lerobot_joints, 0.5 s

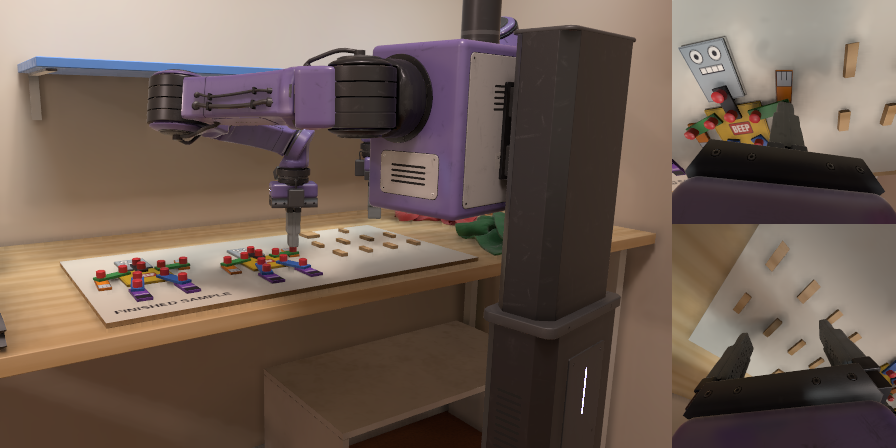R joints 129 37 41 121 -53 -67 38, 417 -160 87, 0 0 -100, -70 71 0, 94. L joints 89 32 78 107 57 94 18, 438 63 42, 1 0 -100, -50 -86 -1, 0. Torso joints 717. Base. Camera -518 834 321, 72 -67 -19, -68 -73 1
{"right_j1.pos": 129.5, "right_j2.pos": 37.1, "right_j3.pos": 40.8, "right_j4.pos": 120.7, "right_j5.pos": -52.9, "right_j6.pos": -66.8, "right_j7.pos": 38.1, "right_grip.pos": 100, "left_j1.pos": 88.7, "left_j2.pos": 31.7, "left_j3.pos": 78.1, "left_j4.pos": 107.2, "left_j5.pos": 56.6, "left_j6.pos": 93.6, "left_j7.pos": 17.9, "left_grip.pos": 0, "t1.pos": 716.7, "forward.pos": 0.0, "left.pos": 0.0, "turn_left.pos": 0.0}

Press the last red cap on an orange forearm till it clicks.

{"right_j1.pos": 129.7, "right_j2.pos": 37.3, "right_j3.pos": 40.8, "right_j4.pos": 120.9, "right_j5.pos": -52.8, "right_j6.pos": -67.0, "right_j7.pos": 38.1, "right_grip.pos": 100, "left_j1.pos": 91.7, "left_j2.pos": 32.5, "left_j3.pos": 79.2, "left_j4.pos": 108.6, "left_j5.pos": 58.9, "left_j6.pos": 96.4, "left_j7.pos": 16.6, "left_grip.pos": 0, "t1.pos": 716.1, "forward.pos": 0.0, "left.pos": 0.0, "turn_left.pos": 0.0}
